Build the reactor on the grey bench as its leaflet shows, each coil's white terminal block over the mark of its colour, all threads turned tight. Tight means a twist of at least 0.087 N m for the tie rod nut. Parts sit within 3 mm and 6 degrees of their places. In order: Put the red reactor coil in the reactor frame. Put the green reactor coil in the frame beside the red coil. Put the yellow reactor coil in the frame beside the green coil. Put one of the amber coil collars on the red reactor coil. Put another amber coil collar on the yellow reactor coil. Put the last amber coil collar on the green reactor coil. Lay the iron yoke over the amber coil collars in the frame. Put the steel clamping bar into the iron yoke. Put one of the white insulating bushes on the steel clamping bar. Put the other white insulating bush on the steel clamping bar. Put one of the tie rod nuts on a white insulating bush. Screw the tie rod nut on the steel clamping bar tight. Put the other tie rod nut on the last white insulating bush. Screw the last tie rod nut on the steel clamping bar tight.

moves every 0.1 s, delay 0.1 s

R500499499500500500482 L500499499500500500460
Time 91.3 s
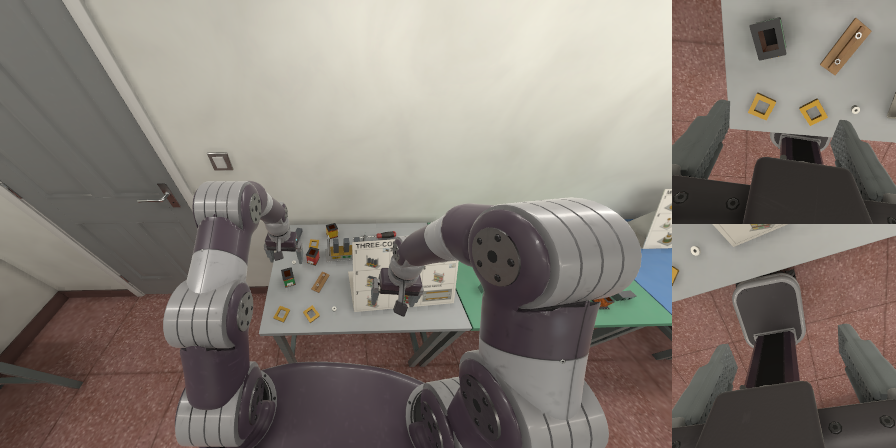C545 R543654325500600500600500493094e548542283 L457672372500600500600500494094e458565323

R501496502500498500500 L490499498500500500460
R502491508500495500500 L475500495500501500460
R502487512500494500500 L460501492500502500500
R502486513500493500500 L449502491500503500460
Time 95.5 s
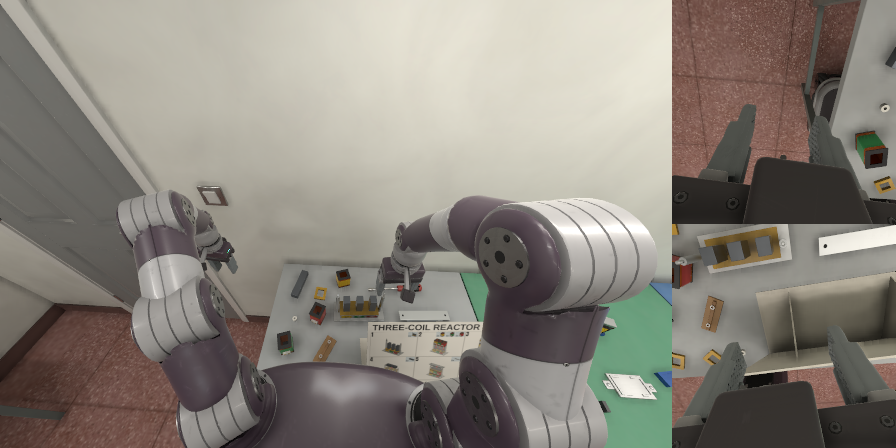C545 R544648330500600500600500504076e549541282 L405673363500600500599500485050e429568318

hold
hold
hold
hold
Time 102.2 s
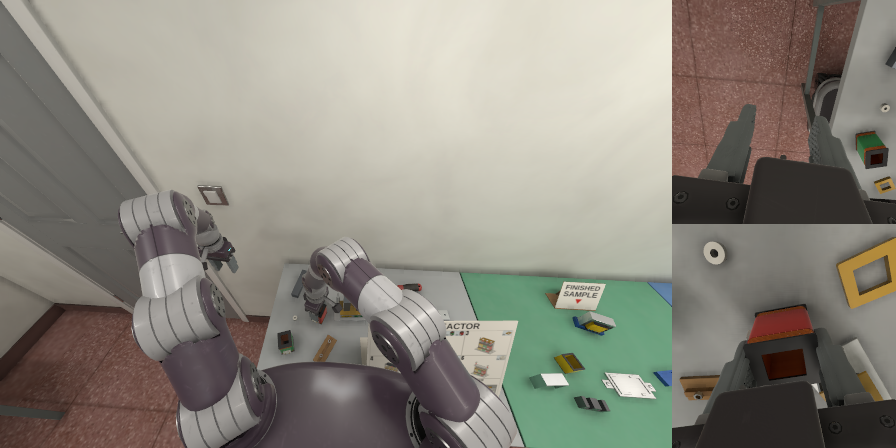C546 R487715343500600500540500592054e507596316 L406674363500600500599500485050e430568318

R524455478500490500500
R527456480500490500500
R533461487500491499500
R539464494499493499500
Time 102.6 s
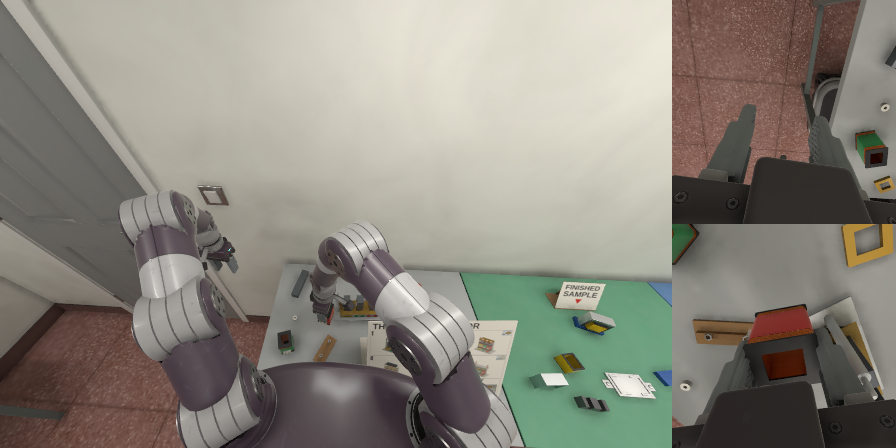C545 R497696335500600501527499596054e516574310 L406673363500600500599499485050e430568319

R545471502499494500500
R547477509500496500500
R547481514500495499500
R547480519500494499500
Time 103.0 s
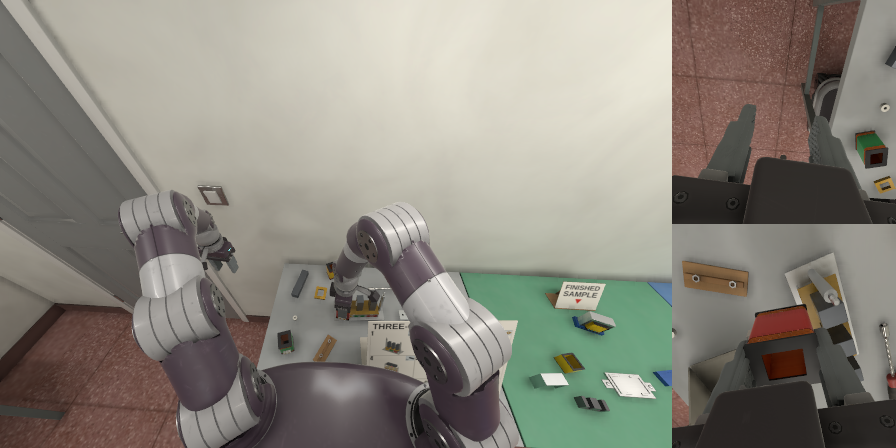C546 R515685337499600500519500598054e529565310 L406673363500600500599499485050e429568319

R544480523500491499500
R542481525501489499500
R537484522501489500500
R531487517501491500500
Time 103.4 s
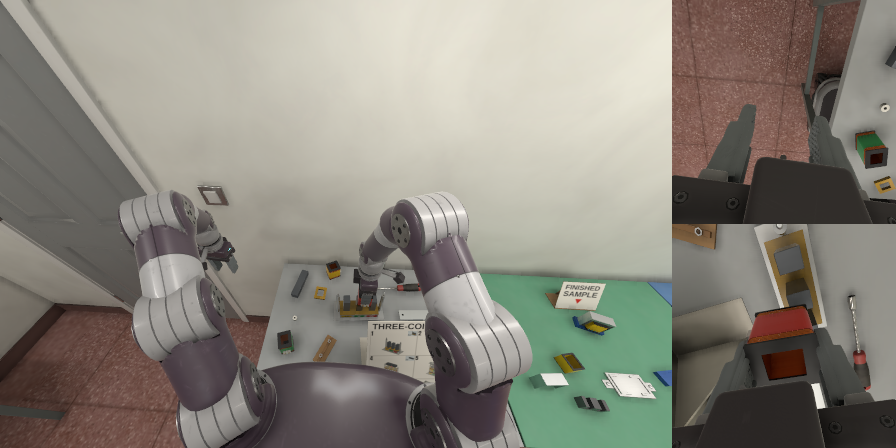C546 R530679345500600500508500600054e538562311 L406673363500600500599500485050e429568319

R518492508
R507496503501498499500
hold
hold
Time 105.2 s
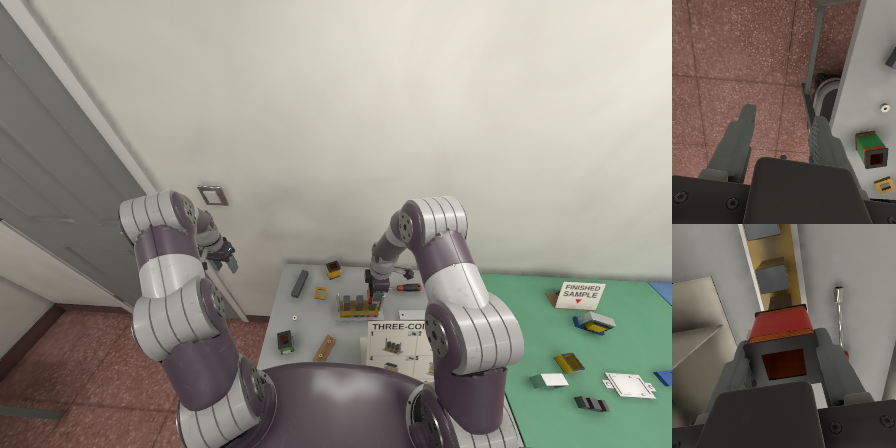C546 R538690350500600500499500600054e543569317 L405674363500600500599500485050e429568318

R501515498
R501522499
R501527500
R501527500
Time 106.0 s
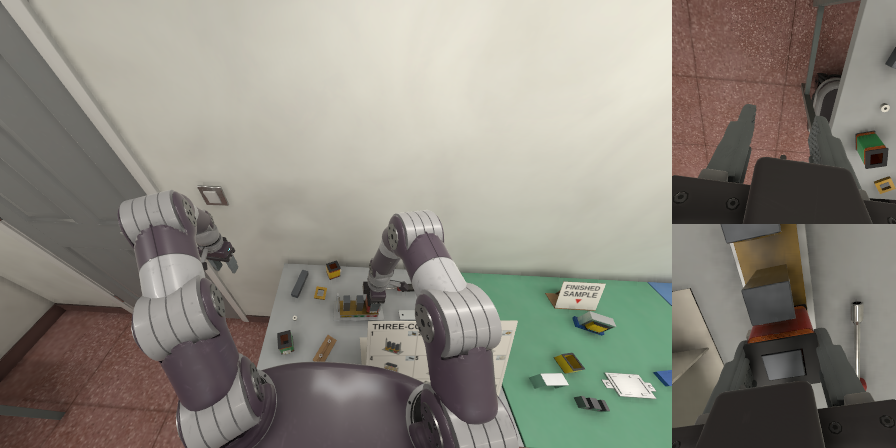C546 R538708350500600500499500600054e541585326 L405673363500600500599500485050e429568318

hold
hold
R501500499500500500514
hold
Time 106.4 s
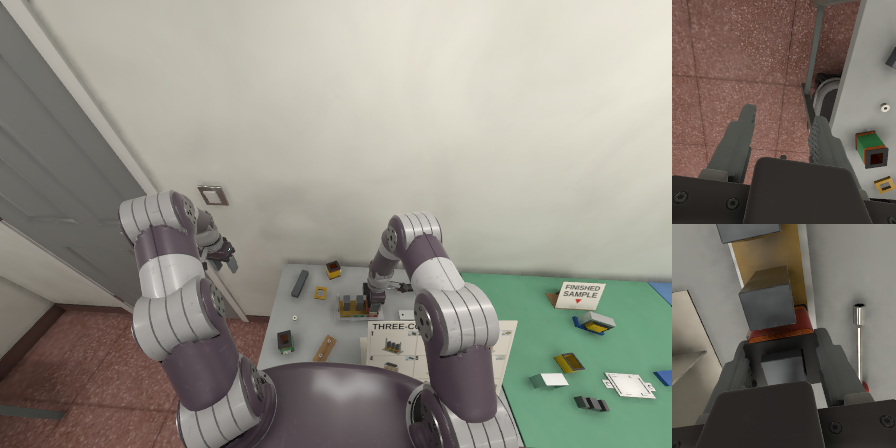C546 R539709350500600500499500600066e542586327 L406674363500600500599500485050e429568319

hold
hold
R500497499
R500489499
R500479498
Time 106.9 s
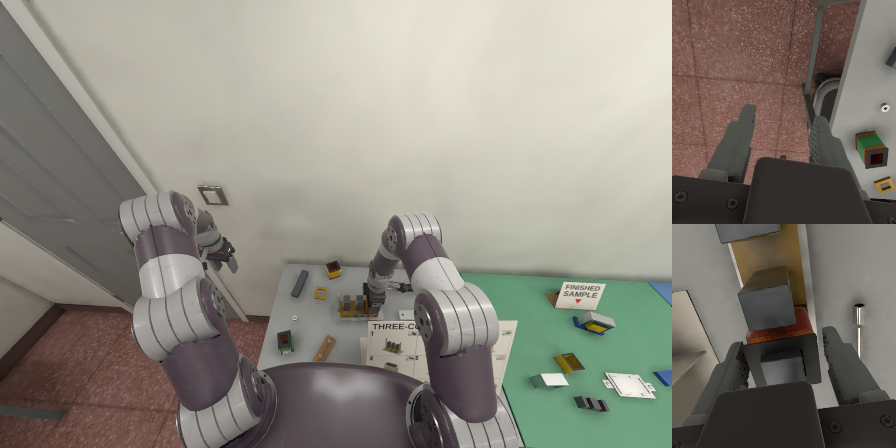C546 R538709350500600500499500600068e542586326 L406674363500600500599500485050e429568318

R494469494500499500500
R486465488500498500508
R473473480500498500500
R463485473499497500500
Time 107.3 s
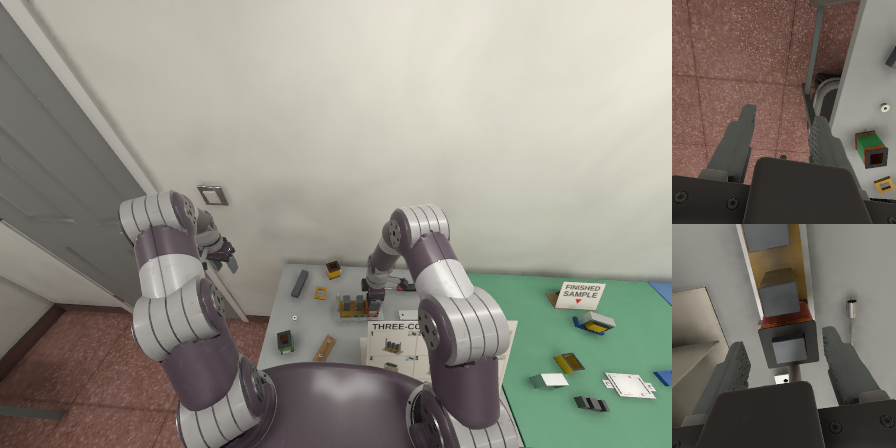C546 R535698348500600501498499600076e540576321 L405674363500600500599500485050e429568318

R457492470
R455494469499498501500e467492485 Le500502501
R454496470
R454498473
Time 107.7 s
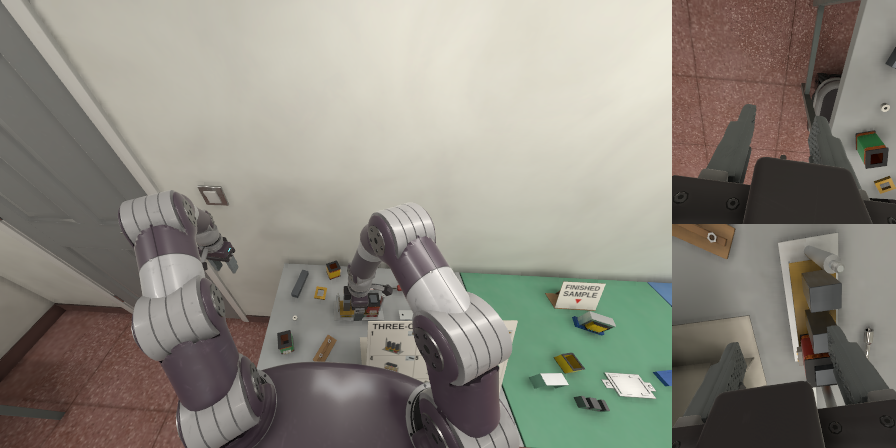C546 R519693337501600500495500600076e528571314 L406674363500600499599499485050e429569319

R452501478
R450503483
R448506487
R448509488500499501500
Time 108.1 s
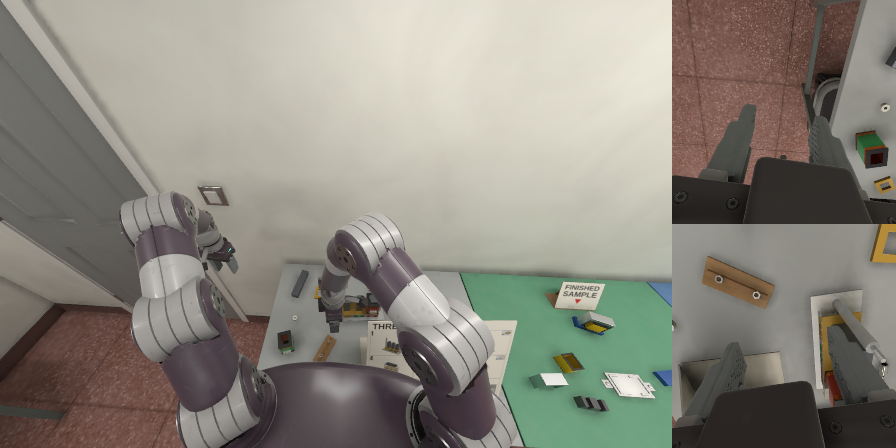C545 R499694328501600500495500600076e514572307 L406674363500600500599500485050e429569319

R448512488500496501500
R450514487500494501500
R450516485500492501500
R452517484500491501500
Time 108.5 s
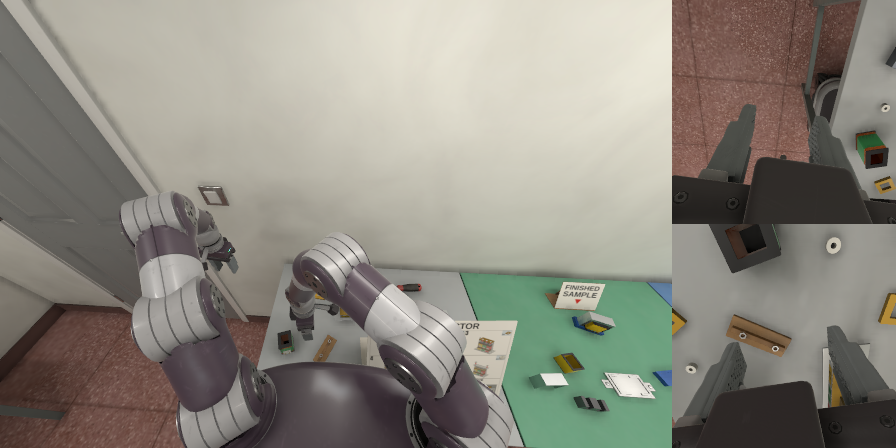C545 R478698324501600500490500600076e501579302 L406674363500600500599500485050e430569319

R459515486500491501500
R469511489500492502500
R482507493
R494503497500498501500
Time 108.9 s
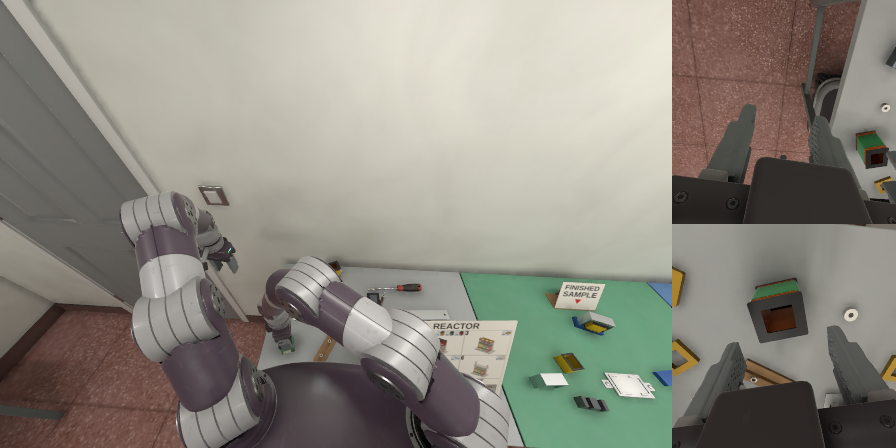C545 R460705319501600500477500597076e491589297 L406674363500600500599500485050e430569319

hold
R501499499
R501501499
R500513499
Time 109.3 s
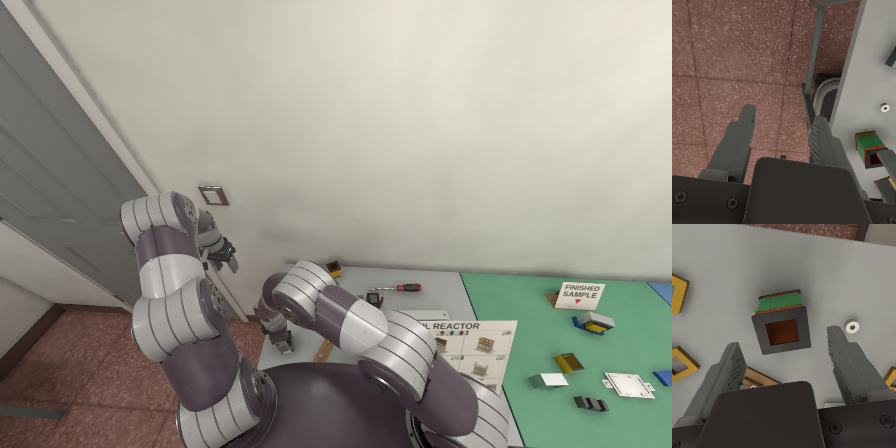C545 R459705318500600500476500597076e491590297 L406674363500600500599500485050e430569319

R500526499
R501530499
R501525499
R501515499
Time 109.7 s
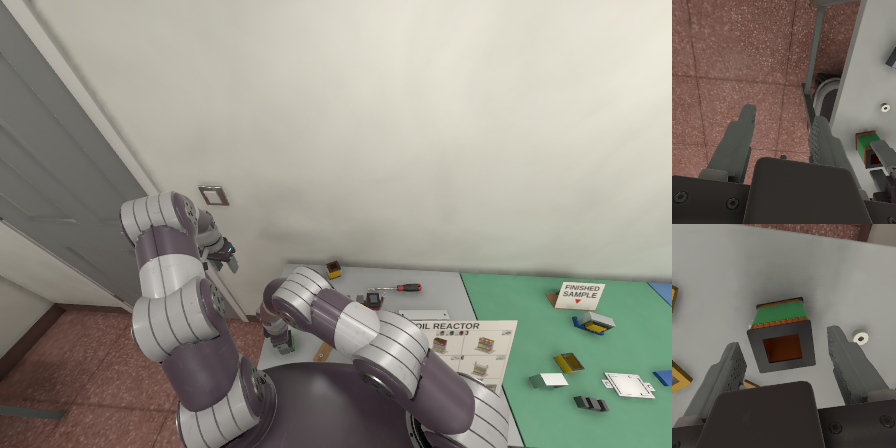C545 R458714318500600500476500597076e489597298 L406674363500600500599500485050e430569319

R501506499
R501501499
hold
R501499499500500500460
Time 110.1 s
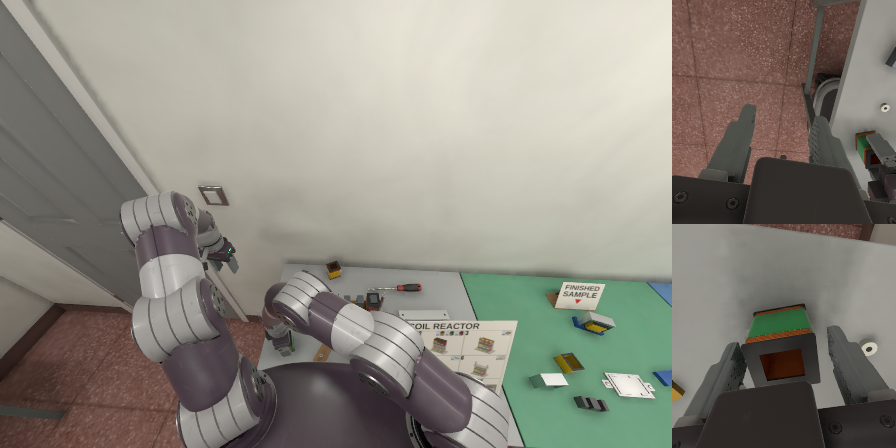C545 R459718318500600500476500597076e488601299 L406674363500600500599500485050e430569319

R501499499500500500460
R501499499500500500460
R501500499500500500490
R501500499500500500490
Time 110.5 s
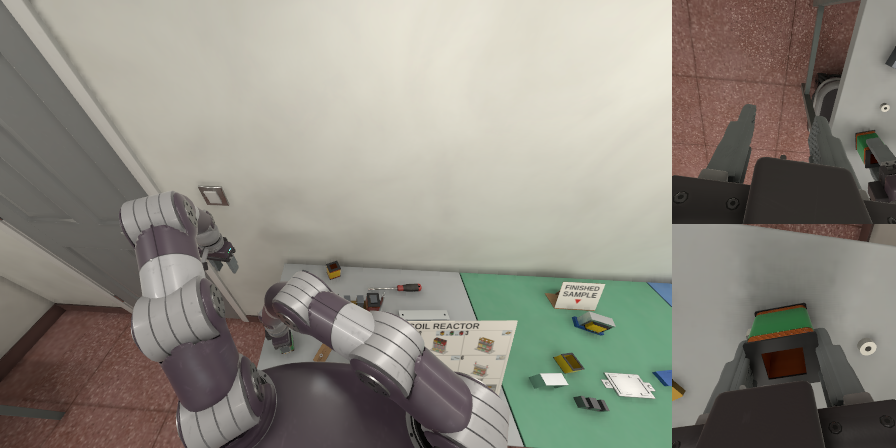C545 R458718318500600500476500597054e488601299 L406674364500600500599500485050e430569319

R501500499500500500490
R501500499500500500490
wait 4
R503492500
R507484502
R517475508
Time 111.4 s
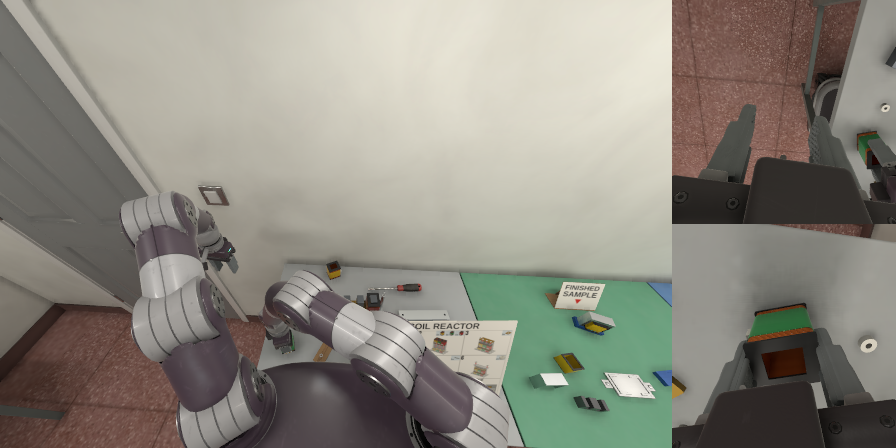C546 R460715319500600500476500597054e490598299 L406674363500600500599499485050e430569319

R529470512
R536468515
R538468517
R538469517
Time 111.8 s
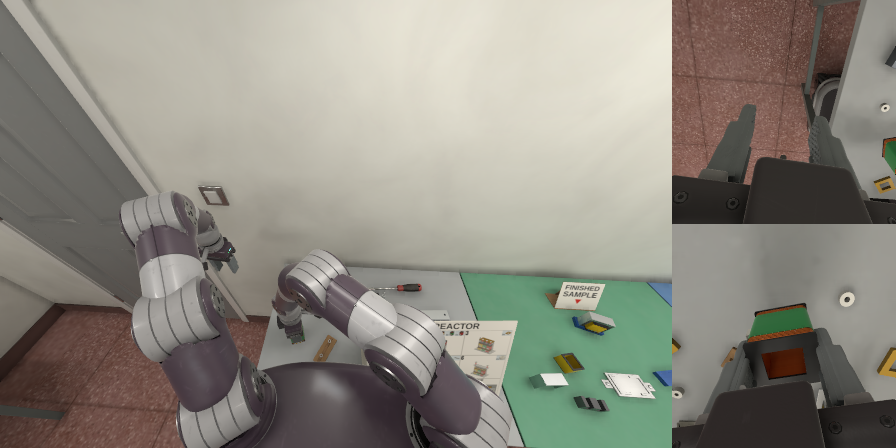C546 R471705324500600500476500597054e496588302 L406674363500600500599499485050e430569319

R536469516
R531473513
R525479511
R514488506
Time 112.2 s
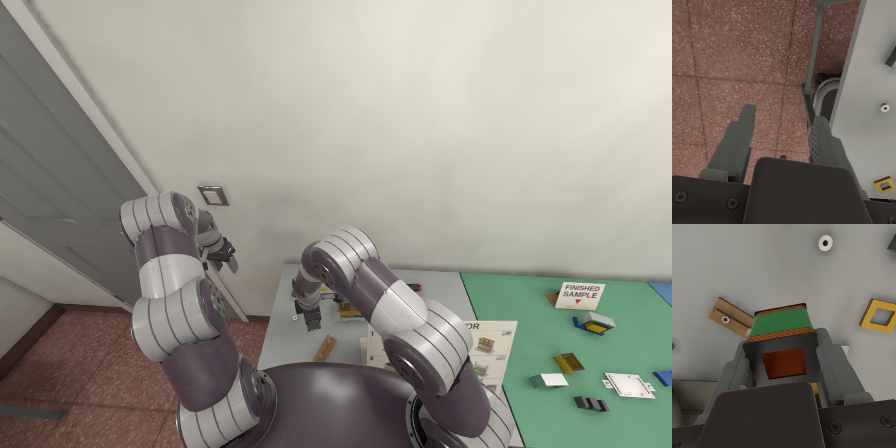C546 R486693331500600500476500597054e508575305 L406674363500600500599500485050e430569319

hold
R501497499
hold
B500499500
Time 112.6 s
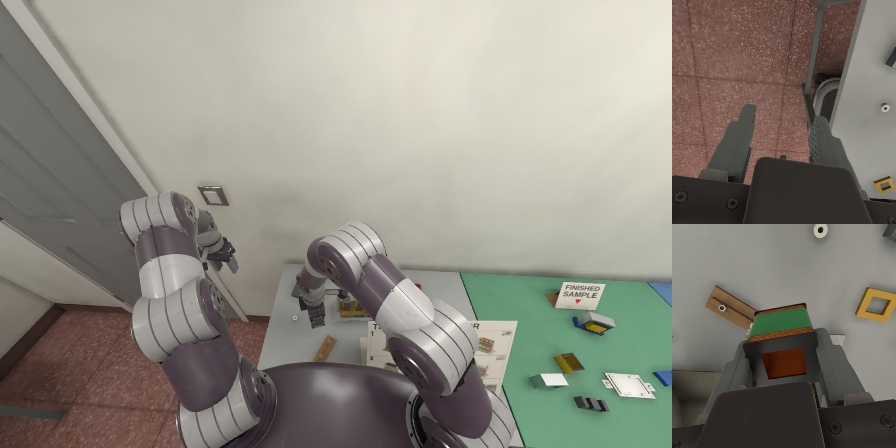C546 R487692331500600500476500597054e509574305 L406674363500600500599500485050e430569318

B500490500
B501475500
B501462500
B501457499
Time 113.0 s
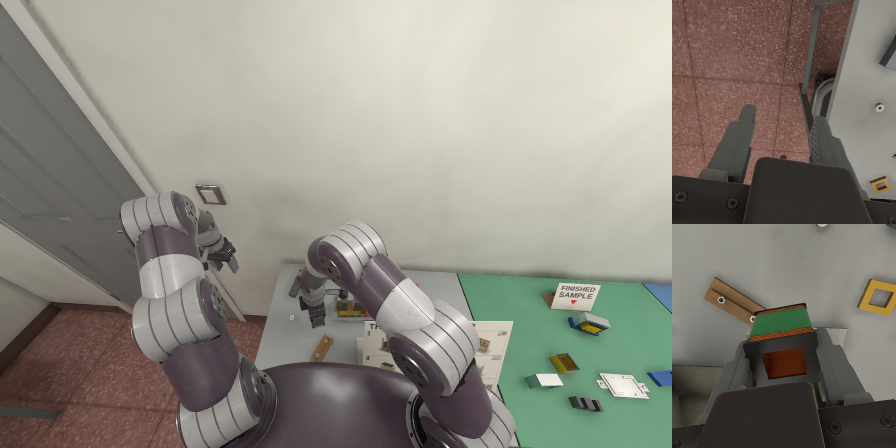C546 R489692331501600500476500597054e512574306 L408674363501600500599499485050e433568318

B501464499
B501478500
hold
hold
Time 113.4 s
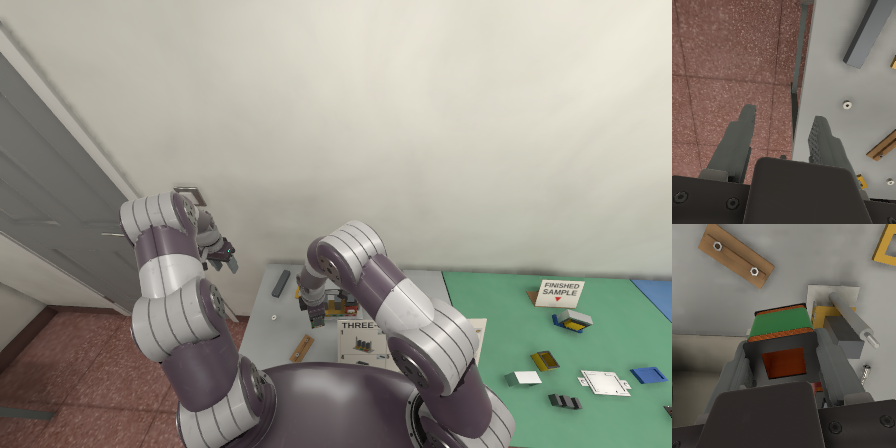C545 R485692331499600500476500597054e504574306 L404673363499600500599501485050e425569319

hold
hold
hold
hold
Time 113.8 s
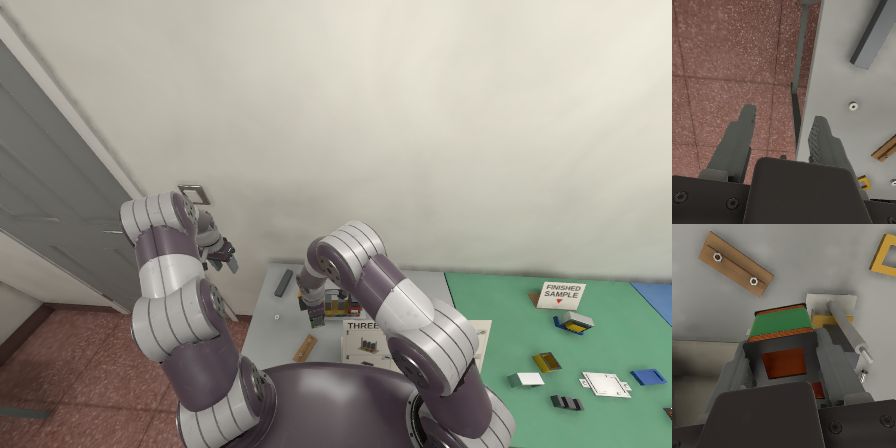C546 R487692331500600500476500597054e510574305 L406674363501600500599499485050e431569318

hold
hold
hold
hold
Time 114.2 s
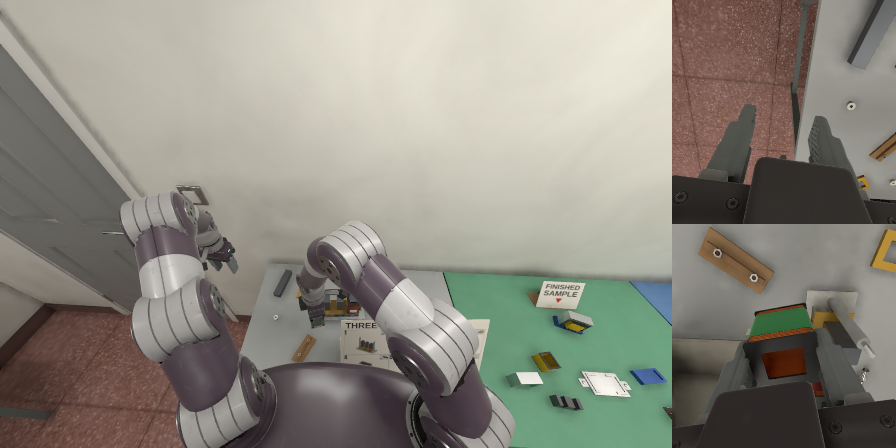C546 R487692331500600500476500597054e509574306 L406674363500600500599499485050e430569318

R510491504500501500500
R519485511500503500500
R526479519500506500500
R530476525501509500500
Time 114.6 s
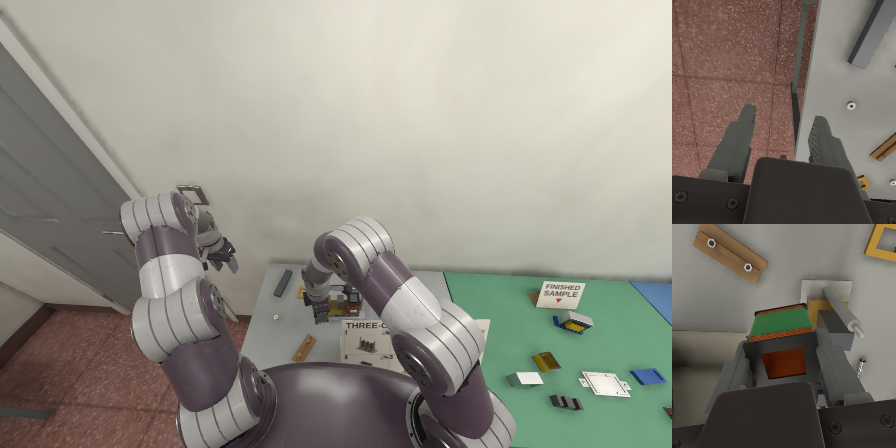C546 R491689334500600500479500598054e512572306 L406674363500600500599500485050e430569319

R532474529501511500500
R531475529500510500500
R527478526500509500500
R521483521501508500500
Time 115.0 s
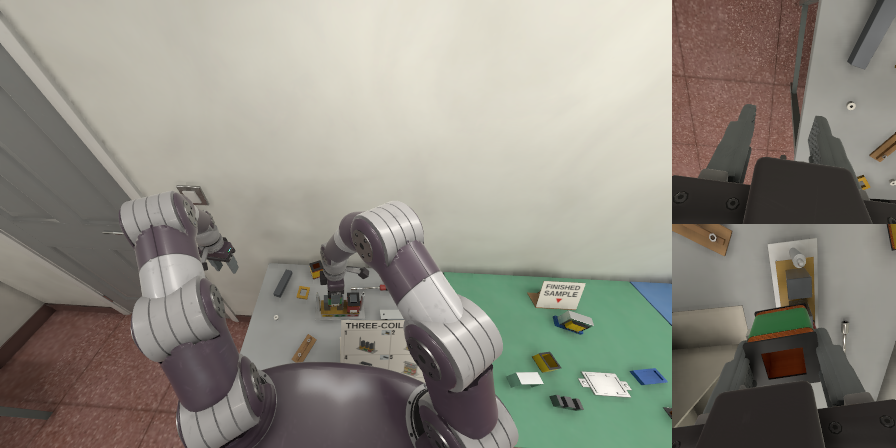C546 R504679346500600500493500600054e522567309 L406674363500600500599500485050e430569318

R511490511
R504495503
hold
hold
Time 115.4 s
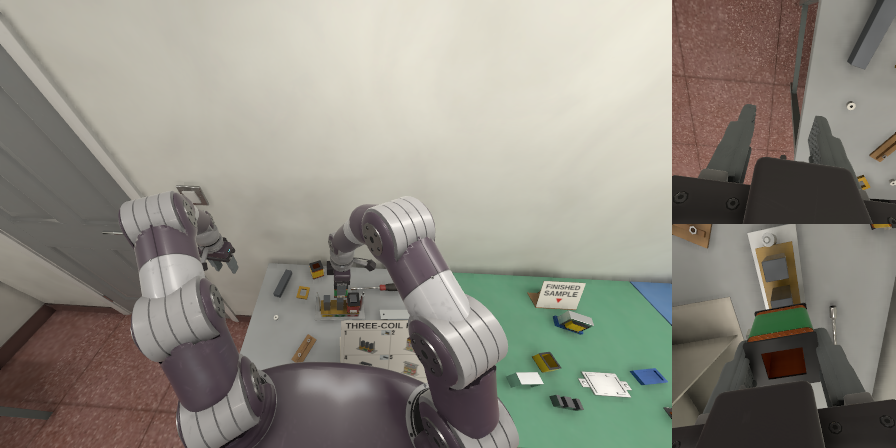C546 R508677350500600501498499600054e526565310 L406674363500600500599500485050e429569318

R501511499500501500500
R501524499
R501532499
R501530499
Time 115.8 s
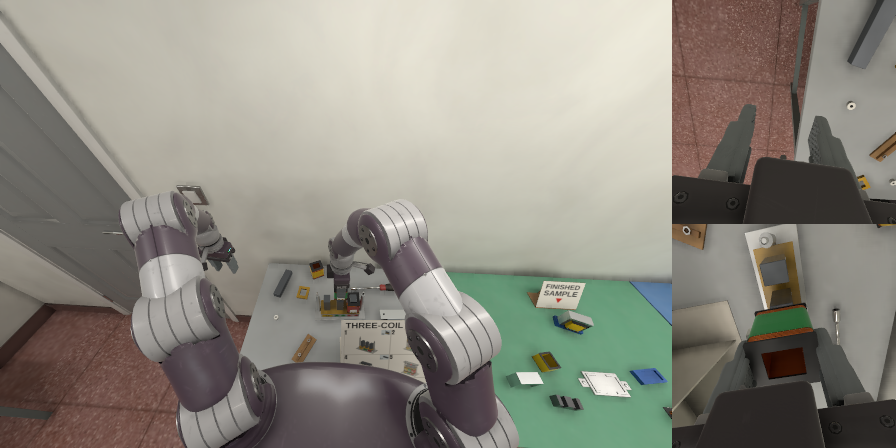C546 R507683351500600500499500600054e525568313 L406674363500600500599500485050e429569319

R501522498500500500500
R501514498
R501515498
R501522499
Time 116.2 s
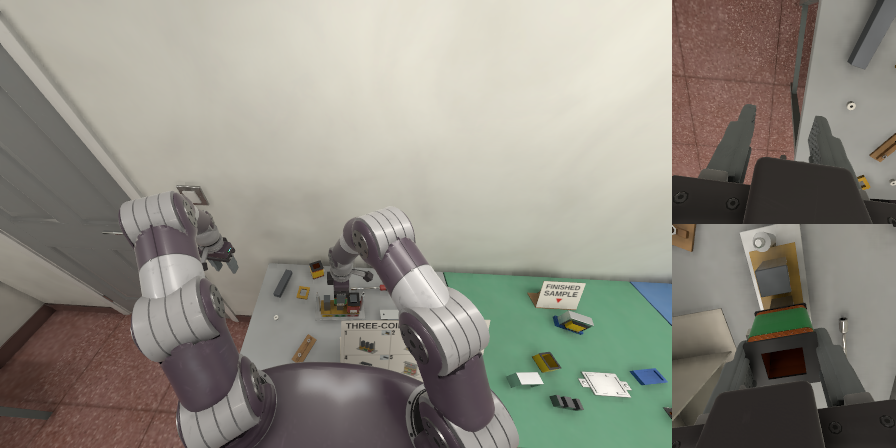C546 R508694350500600500499500600054e523577318 L406674363500600500599500485050e430569319

R501526499
R501527499
R501523499
R501516499
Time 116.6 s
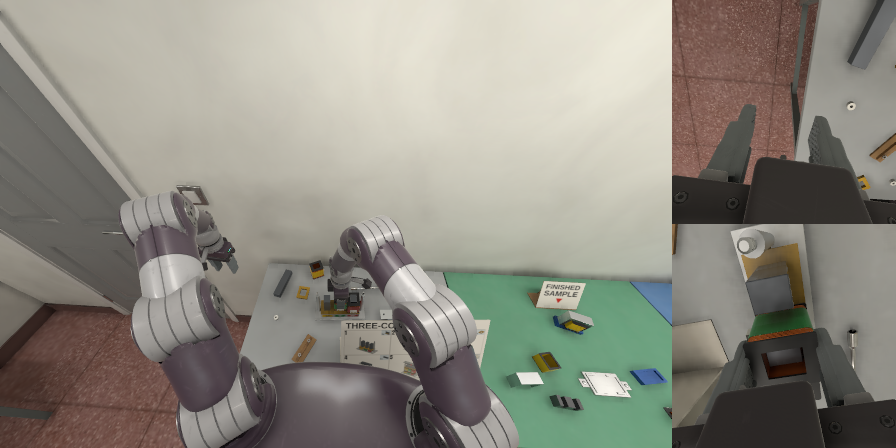C546 R508706350500600500499500600054e521587321 L406674363500600500599500485050e430569318

R501510499
R501506499
hold
hold
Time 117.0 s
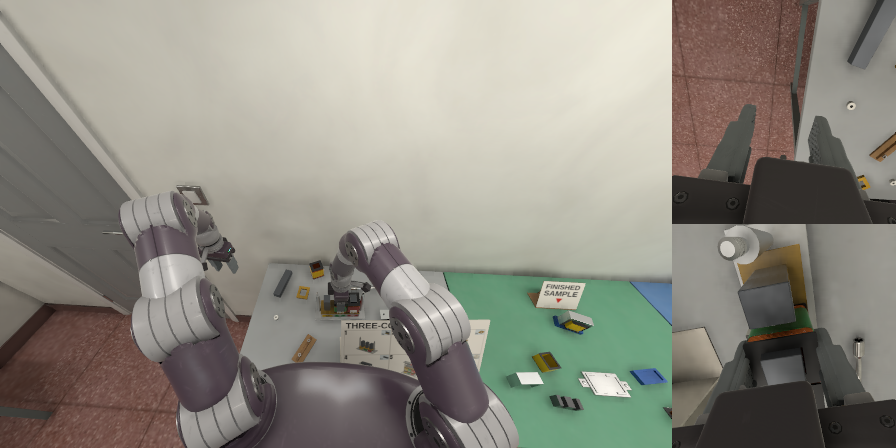C546 R508709350500600500499500600054e521590322 L406674363500600500599500485050e430569318

R500500499500500500514
hold
hold
hold
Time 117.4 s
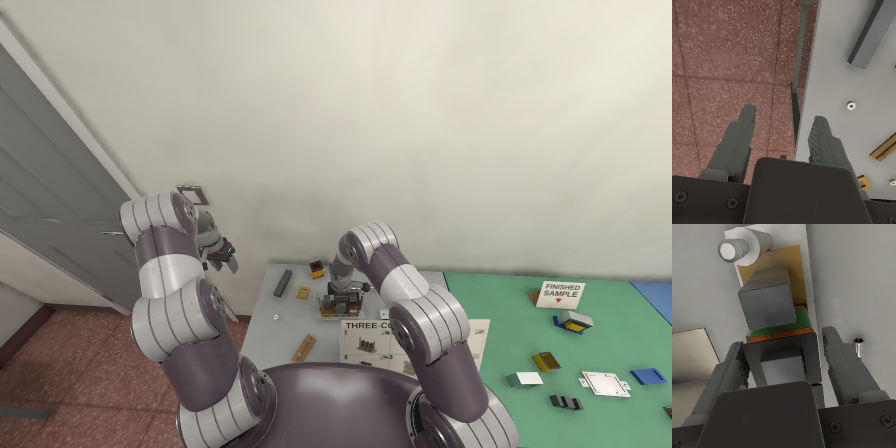C546 R507709351500600500499500600068e520590322 L406674363500600500599500485050e429569319

R501498499 L503500500500500500526
R502489498 L514504504500497500500
R503479498 L528509509501494501500
R509471499 L540515513501492501500
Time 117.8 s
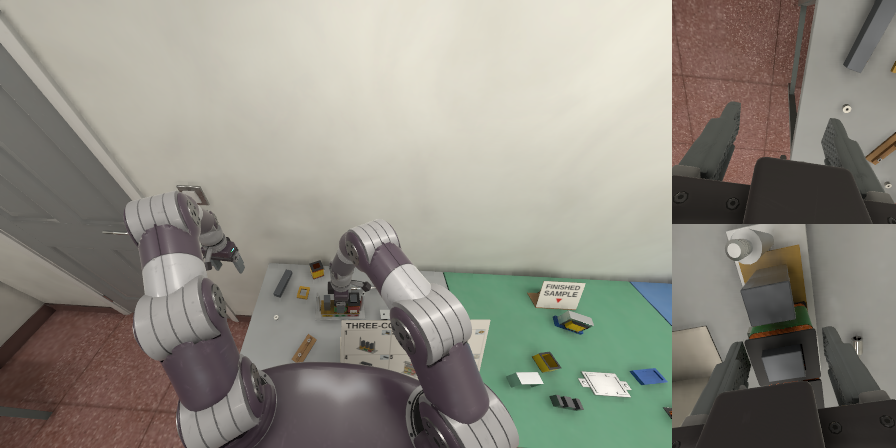C546 R508707350500600500499500600068e521588322 L409675365500600500599500488076e431569319

R518468498500500500504 L548518516501491500500
R532477497 L550519518501490500500
R545490496 L551519519502490500500
R553499496 L551520519502490500500
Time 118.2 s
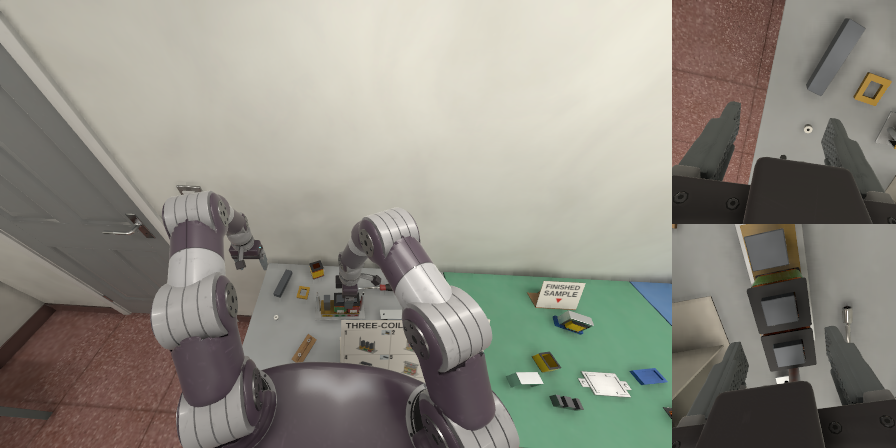C545 R517697350500600501499499600072e527578319 L428683372499600500600501501076e440573326

R554500496 L550520519502490500500
R554499496 L551520518501490500500
R553500495 L550519518501490499500
R553500495 L551519518502490499500
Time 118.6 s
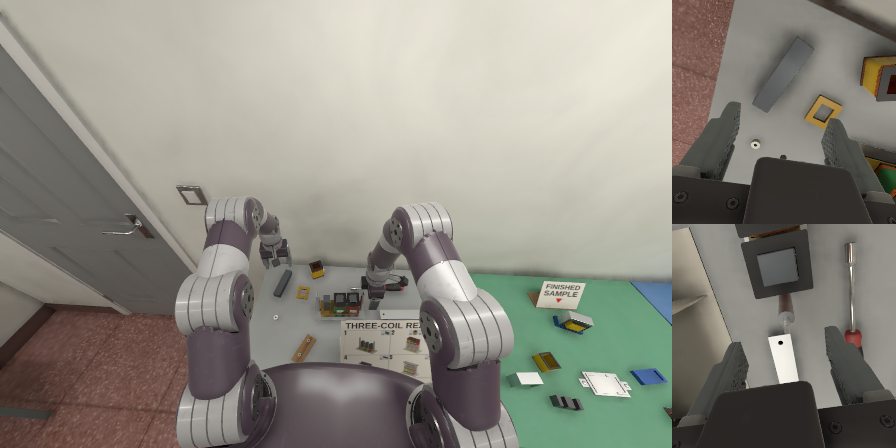C546 R538697348499600500499500600072e540575321 L448692380498600501599502516076e451581332

R553500495 L551520518502490499500
R554500495 L551520518501490499500
R552500495 L549520518501490499500
R546499496 L543517517501491499500
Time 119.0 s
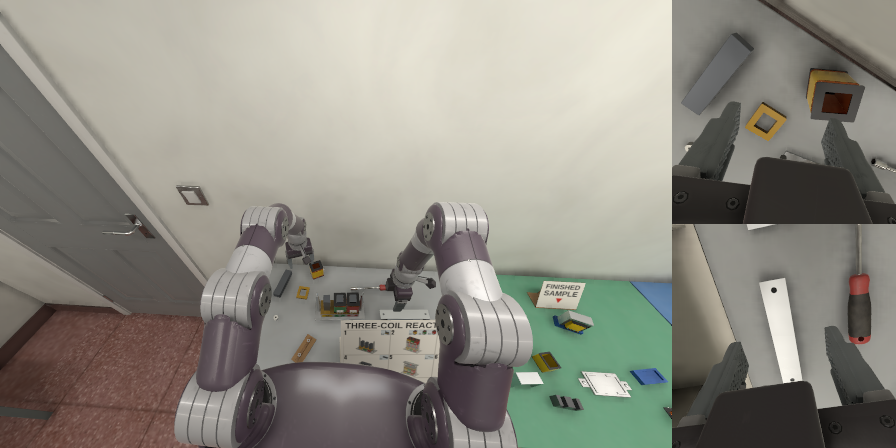C546 R560697347499600500499500600072e555575321 L469700388498600502595501530076e463592337

R535499497 L534513513501493499500
R520499498 L520508507
R507500498
L500499500
